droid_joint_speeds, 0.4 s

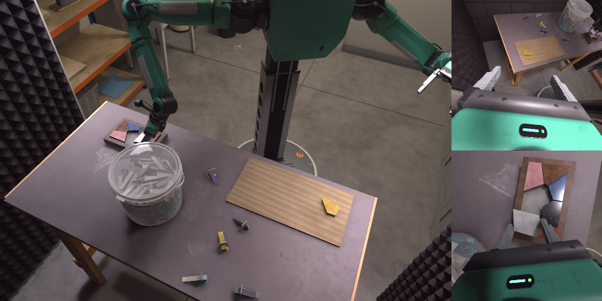R joints 67 100 -104 113 -130 73 134, 289 -683 87, -13 -49 -86, -97 26 0, 60. L joints 33 51 -2 112 -84 89 -25, 556 316 386, 34 -70 -63, -88 -47 5, 110. Torso joints 814. Base. Camera 1322 -503 1149, -65 10 -76, 15 99 0

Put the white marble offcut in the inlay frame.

[-0.03, -0.03, -0.02, -0.27, 0.22, -0.02, 0.17, 0.49, 0.00, 0.00, 0.00, 0.00, 0.00, 0.00, 0.00, 0.00, 0.000, 0.000, 0.000, 0.000]
